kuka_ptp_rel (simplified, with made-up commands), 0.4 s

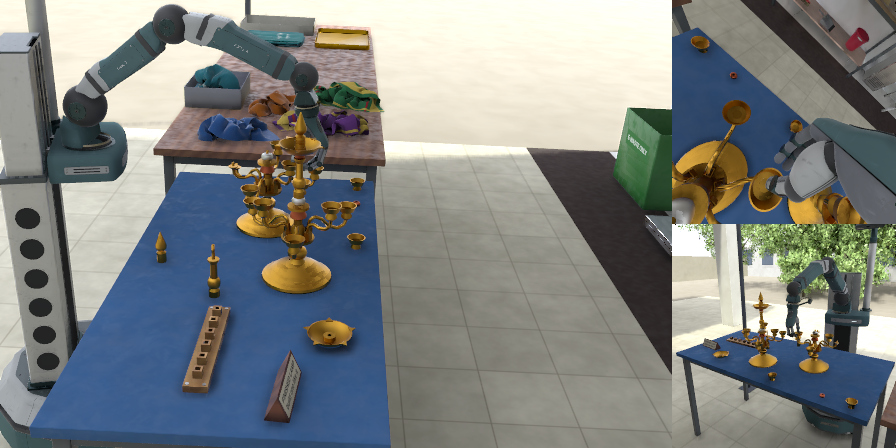R joints 19 41 73 59 -1, 619 -176 227, -47 15 -87, 83 -26 -50, 20, tips 15 29 125, 21 64 126, 4 64 125. Torso joints 582. Base. Camera 260 -2044 931, 22 88 -42, 97 -22 4

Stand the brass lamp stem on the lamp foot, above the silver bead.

PTP_REL {A1 1.06, A2 -10.01, A3 10.99, A4 -7.30, A5 7.30}
GRIP(40.9)
SET_thumb({thumb_x 0.0, thumb_y -11.1, thumb_z 0.0})
SET_index({index_x 0.0, index_y 11.1, index_z 0.0})
SET_middle({middle_x 0.0, middle_y 11.0, middle_z 0.0})
